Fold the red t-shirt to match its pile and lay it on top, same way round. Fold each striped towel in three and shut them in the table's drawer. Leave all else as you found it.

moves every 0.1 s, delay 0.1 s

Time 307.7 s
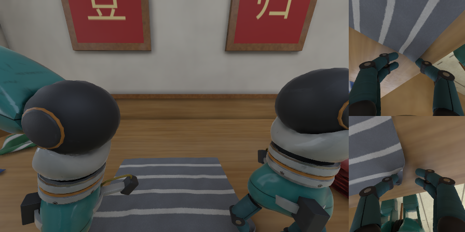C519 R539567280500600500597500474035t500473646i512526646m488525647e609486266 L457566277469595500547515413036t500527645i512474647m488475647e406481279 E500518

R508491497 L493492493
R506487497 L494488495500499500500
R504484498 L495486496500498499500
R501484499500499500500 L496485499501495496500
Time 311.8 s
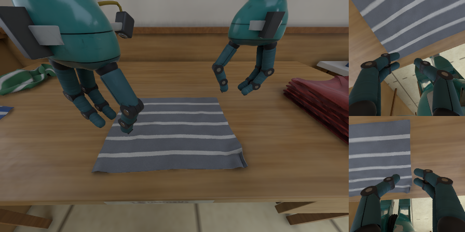C543 R537534315500600499600500496029t500476645i512523647m488522646e599464276 L477533284500600499590500456030t500524646i512477647m488477646e402458279 E500542

R500505529501496500500 L542502499501489499500
R500506525 L543503499501489499500
R500507522 L543505499500490500500
R500508520 L544507499500490500500
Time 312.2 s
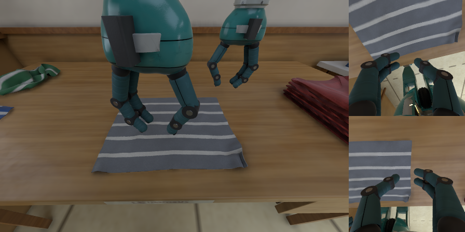C543 R537537327500600499600500500030t500476646i512523647m488523646e593466279 L495534283500600500596500470030t500524646i512477647m488477646e419461286 E500542

R500508518 L543509499500490500500
R500509516 L542511499500491500500
R499509514 L541512499500491499500
R500509511 L539512500500492499500
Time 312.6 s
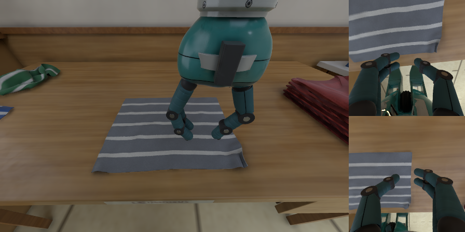C543 R538541334500600499600500500030t500476646i512523647m488523646e588469281 L513538282500600500599500484030t500524646i512477647m488477646e438466288 E500542

R500509509 L537512500500493500500
R500508506 L533511499501493500500
R499507504 L529510499501494499500
R499506503 L525509499500495499500
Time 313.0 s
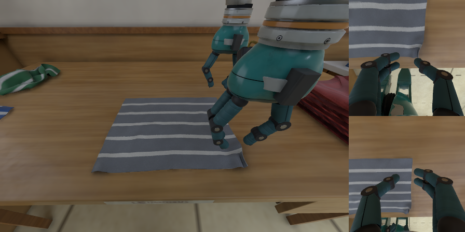C543 R538544338500600499600500500030t500476646i512523647m488523646e584471282 L528543282500600500600500495030t500524646i512477647m488477646e454470287 E500542

R500506502 L521507500500496500500
L512504500
hold
hold
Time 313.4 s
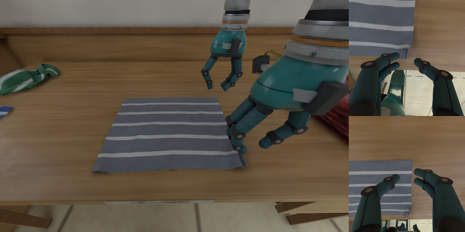C543 R538546338500600500600500500030t500476646i512523647m488523646e583473282 L536546282500600500600500500030t500524646i512477647m488477646e462472284 E500542

hold
R501504500 L500504500
R502509500 L500509501500499499500
R502513501 L500514501
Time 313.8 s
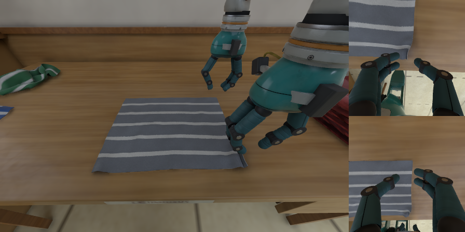C543 R538547338500600500600500500030t500476646i512523647m488523646e583473282 L536547282500600500600500500030t500524646i512477647m488477646e462473284 E500542

R503515501500500501500 L500516501
R503517501 L501516501
R504516501 L501516501
R503513501 L500514500
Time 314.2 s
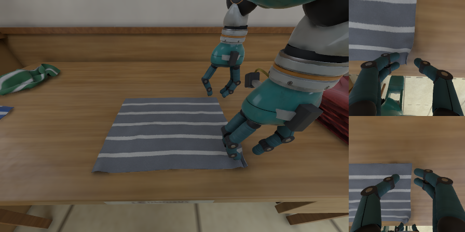C543 R539554339500600500600500500030t500476646i512523647m488523646e583476282 L536554282501600500600499500030t500524646i512477647m488477646e463477284 E500542

R502511501 L500511500
L500506501
R501502500
hold
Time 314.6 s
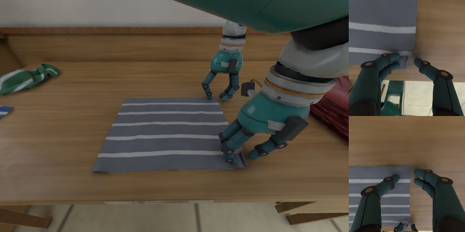C543 R540557339500600500600500500030t500476646i512523647m488523646e582479282 L536558283501600500600499500030t500524646i512477647m488477646e463479283 E500542

R500500500
hold
R499501500 L500501500
R500502500 L500502500
R500503500 L500502500
R500502500 L500502500
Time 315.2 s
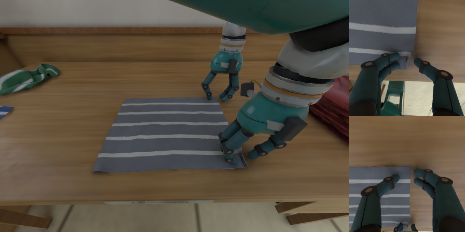C543 R540558339500600500600500500030t500476646i512523647m488523646e582479282 L536558283501600500600499500030t500524646i512477647m488477646e463480283 E500542

R500502500 L500502500
R500503500 L500503500
R500503500
R500503500
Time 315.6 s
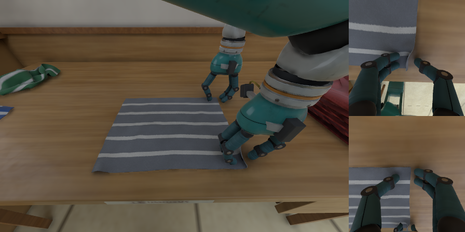C543 R540559339500600500600500500030t500476646i512523647m488523646e582480282 L536558283501600500600499501030t500524646i512477646m488477646e463480283 E500542

L500502500500500500500m500500501
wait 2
Rt500505500i500495500m500495500 Lt500495500i500504501m500504501
Li500504500m500504500
R501502500 Lt500495500i500505500m500505500
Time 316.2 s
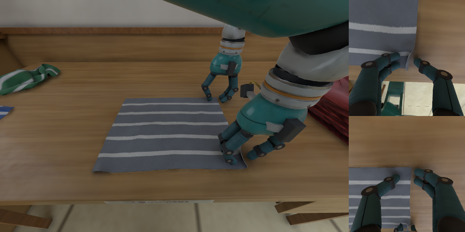C543 R540559339499600500600501500027t500478645i512522647m488521646e582480282 L536558283500600500600500500027t500522646i512478647m488479647e464480283 E500542

Rt500505500i500495500m500495500 Lt500495500i500505500m500505500
R501501500t500504500i500495500m500495500 L501501500t500495500i500505500m500504500
Rt500504500i500495500 Lt500495500i500504500m500504500
Rt500504500i500495500m500495500 Lt500495500i500504500m500504500
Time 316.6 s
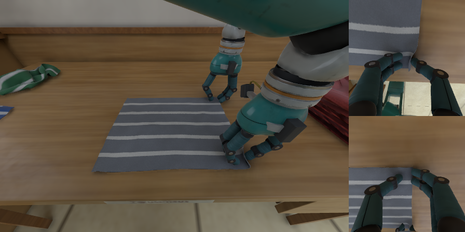C543 R540559339499600500600501500016t500483645i512516647m488515646e582480282 L536558283500600500600500501015t500516646i512484646m488484646e464480283 E500542

R501502500t500504500i500495500m500495500 Lt500495500i500504500m500504500
Rt500504500i500495500m500495500 Lt500495500i500504501m500504501
Rt500504500i500495500m500495500 L500502500t500495500i500504501m500504501
Rt500504500i500495500m500495500 Lt500494500i500505500m500505500
